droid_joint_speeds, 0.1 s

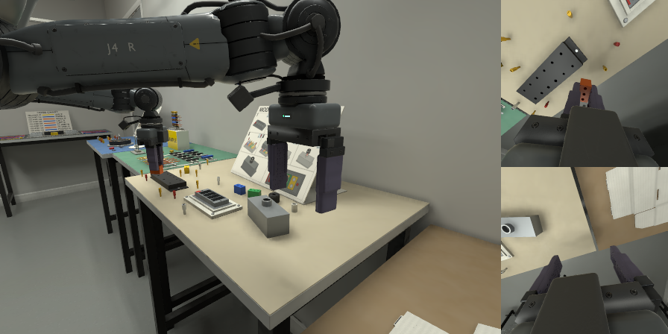R joints -21 -8 24 123 6 -101 -23, 268 -369 155, 0 0 -100, -14 -99 0, 94. L joints -31 3 -2 118 -26 -87 -21, 240 210 89, 0 1 -100, -77 -63 0, 19. Torso joints 671. Base. Camera 2 -600 280, 59 77 -25, 79 -61 -2

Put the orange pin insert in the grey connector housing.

[0.00, 0.00, 0.00, 0.00, 0.00, 0.00, 0.00, 0.00, 0.36, 0.28, -0.75, -0.18, 0.51, -0.15, 0.97, 1.00, 0.000, 0.000, 0.000, 0.00]
